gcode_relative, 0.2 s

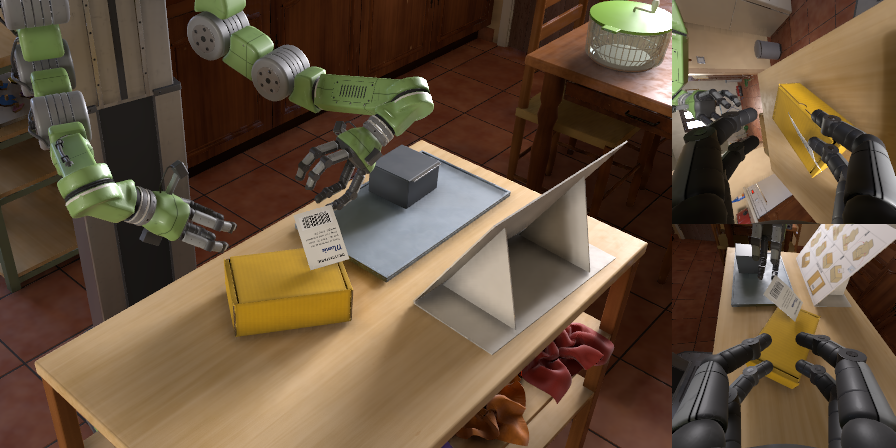R 521 -79 207, 7 81 -58, 99 3 16, 26, tips 18 -21 147, 18 21 147, -18 21 147, -18 -22 147. L 479 154 184, -3 -84 -55, 2 55 -84, 60, tips 18 38 147, 18 -38 147, -18 -38 147, -18 38 147. Base. Camera 1579 -599 1068, -66 48 -59, 57 82 3

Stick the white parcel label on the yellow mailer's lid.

T1 G91 G1 X-13.4 Y13.8 Z1.4 A4.6 B-10.1 C4.2 S25.5
T2 G91 G1 X0.0 Y0.0 Z0.0 A0.0 B0.0 C0.0 S60.2
